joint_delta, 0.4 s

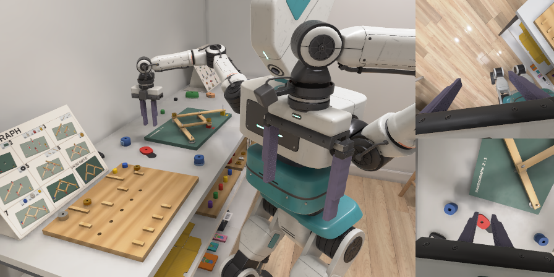R joints 54 119 -64 90 -74 85 116, 208 -667 897, -1 0 -100, -62 78 0, 35. L joints -9 138 37 105 -39 94 -143, 349 268 1107, 0 0 -100, 0 -100 0, 128. Torso joints 271. Base. Camera 749 570 1442, -51 -74 -43, -82 57 -2

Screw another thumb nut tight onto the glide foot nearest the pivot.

R486361626557428574333500 L500500501497501502499500 T499 B500500500
